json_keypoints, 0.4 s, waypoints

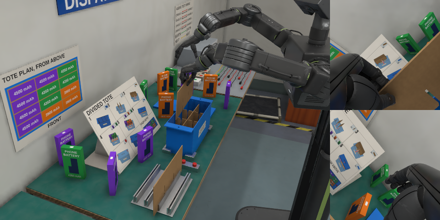R 561 -201 364, 0 0 -100, 100 0 0, 81, tips 13 -10 103, 18 89 104, 3 90 105, -11 90 102, -24 88 86. L 549 -52 298, 15 -4 -99, -95 27 -15, 0, tips 12 -34 104, 18 -44 105, 5 -43 105, -8 -35 47, -17 -32 45. Base. Camera 462 1233 839, 12 -87 -47, -99 -15 2
{"right": {"points": [561.2, -201.8, 483.6, 510.8, -201.4, 363.6, 611.4, -201.3, 363.6], "thumb": [12.6, -10.4, 103.3], "index": [17.8, 89.0, 104.3], "middle": [3.3, 89.6, 105.3], "ring": [-10.5, 89.9, 102.2], "little": [-23.7, 87.8, 85.8]}, "left": {"points": [531.1, -47.9, 416.4, 539.0, -49.6, 296.3, 558.0, -55.1, 299.3], "thumb": [12.3, -33.9, 103.8], "index": [18.3, -44.1, 104.5], "middle": [4.9, -42.8, 105.2], "ring": [-8.3, -35.4, 47.1], "little": [-16.9, -32.0, 45.2]}, "base": [0.0, 0.0, 0.000]}

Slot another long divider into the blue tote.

{"right": {"points": [561.3, -201.5, 483.5, 511.0, -201.3, 363.6, 611.6, -201.2, 363.5]}, "left": {"points": [534.5, -52.2, 320.5, 540.1, -51.8, 200.2, 558.7, -58.7, 202.7], "thumb": [16.0, -62.8, 87.8], "index": [16.6, -31.4, 98.3], "middle": [3.8, -26.7, 95.2], "ring": [-8.5, -35.6, 46.7], "little": [-16.4, -32.5, 45.5]}, "base": [0.0, -0.1, 0.000]}
